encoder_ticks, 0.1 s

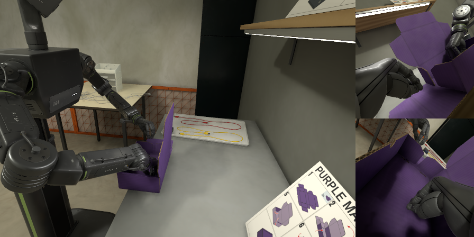R joints 59 40 -90 93 93 -35 -42, 466 -56 833, 2 10 -99, 17 98 11, 0, tips 11 41 102, 17 37 104, 4 40 104, -10 42 102, -23 44 92. L joints -18 56 -23 117 27 4 26, 407 180 878, 42 -52 -74, -73 30 -62, 0, tips 9 -42 103, 19 -38 102, 1 -46 107, -10 -42 102, -23 -44 92. Torso joints 772. Base. Camera 655 -718 1392, -10 91 -40, 99 12 3
2715,2504,1028,3103,3105,1654,1576,0,11,41,102,17,37,104,4,40,104,-10,42,102,-23,44,92,1845,2681,1785,3379,2359,2090,2346,0,9,-42,103,19,-38,102,1,-46,107,-10,-42,102,-23,-44,92,772,0,0,2048

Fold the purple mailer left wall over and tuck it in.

2706,2499,1026,3088,3108,1657,1562,0,17,66,86,15,24,96,4,33,100,-10,42,102,-23,43,92,1654,2500,1927,3382,2383,2183,2338,0,11,-40,104,18,-40,103,3,-42,106,-10,-42,102,-23,-44,92,771,0,0,2048
